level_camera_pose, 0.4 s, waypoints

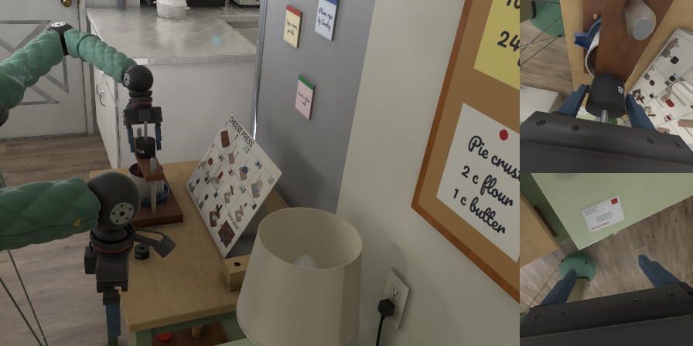R -188 665 706, 0 100 0, 17 0 -99, 110. L -283 766 1495, 17 88 -43, 93 0 37, 69. Base. Camera 968, 4 48 87, 100 -9 0
R453666426500600500517500401110 L429691624517588457593500537069 B500500500

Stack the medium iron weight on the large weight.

L429689624517588456593500537078
